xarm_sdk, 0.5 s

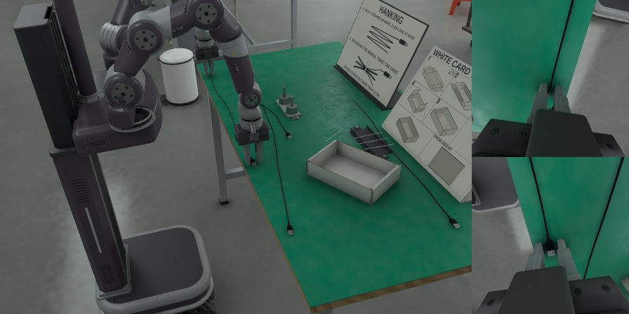R 396 -229 16, -1 1 -100, 100 2 -1, 26. L 396 467 15, 1 1 -100, -100 1 -1, 14. Base. Camera 111 -1379 838, 16 81 -56, 97 -24 -7
right.set_servo_cartesian([395.7, -229.4, 16.2, -179.7, -0.3, 90.9])
right.set_gripper_position(231)
left.set_servo_cartesian([395.6, 467.0, 15.4, -179.7, 0.5, -90.5])
left.set_gripper_position(125)
base.move(0.0, 0.0, 0.0)

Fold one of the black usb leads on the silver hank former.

right.set_servo_cartesian([394.4, -229.2, 13.7, -179.7, -0.3, 90.9])
left.set_servo_cartesian([395.7, 466.7, 12.4, -179.6, 0.6, -90.4])
base.move(0.0, -0.2, 0.0)
